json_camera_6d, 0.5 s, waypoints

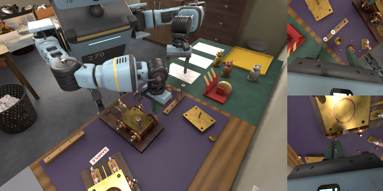R 54 64 684, 4 71 70, -76 -44 49, 9. L 164 -123 767, 1 87 49, -100 -4 9, 72. Base. Camera 1399, -3 -71 -70
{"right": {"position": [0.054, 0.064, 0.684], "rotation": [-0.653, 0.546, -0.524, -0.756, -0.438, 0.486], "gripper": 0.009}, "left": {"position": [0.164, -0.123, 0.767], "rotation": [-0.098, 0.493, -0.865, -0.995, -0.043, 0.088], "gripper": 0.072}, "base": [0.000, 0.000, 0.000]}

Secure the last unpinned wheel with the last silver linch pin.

{"right": {"position": [0.054, 0.069, 0.689], "rotation": [-0.653, 0.546, -0.524, -0.756, -0.438, 0.486], "gripper": 0.000}, "left": {"position": [0.164, -0.123, 0.768], "rotation": [-0.098, 0.493, -0.865, -0.995, -0.043, 0.088], "gripper": 0.072}, "base": [0.000, 0.000, 0.000]}
